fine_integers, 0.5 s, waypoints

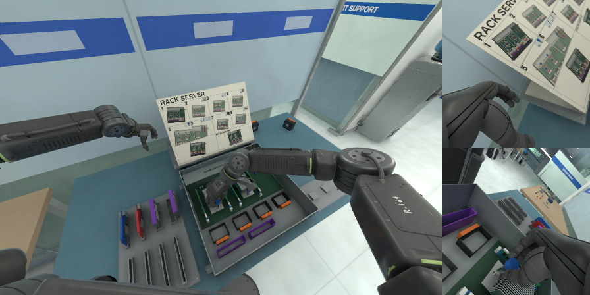R 373 42 92, 1 2 -100, -59 81 1, 14, tips 13 25 105, 20 52 105, 6 51 105, -9 37 47, -18 35 43. L 546 331 216, 0 0 -100, -100 -1 0, 58, tips 13 -4 105, 20 -75 105, 6 -74 105, -8 -34 56, -18 -33 50. Base. Camera 134 8 639, 69 6 -72, 8 -100 0
37337,4205,9233,-9642,29770,204,1429,1280,2479,10487,1993,5200,10520,565,5136,10534,-894,3658,4700,-1844,3467,4297,54557,33115,21616,-22265,22150,-80,5763,1255,-410,10459,2011,-7466,10536,557,-7400,10467,-805,-3356,5557,-1822,-3300,4982,0,0,0

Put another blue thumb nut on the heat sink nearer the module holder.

37385,4336,8582,-9700,29936,155,0,1364,3516,10176,1968,4882,10421,509,4591,10369,-911,3678,4668,-1812,3465,4300,54557,33104,21620,-22267,22151,-80,5786,1269,-448,10457,2009,-7483,10535,554,-7416,10469,-804,-3357,5569,-1812,-3300,4987,-1,-4,0
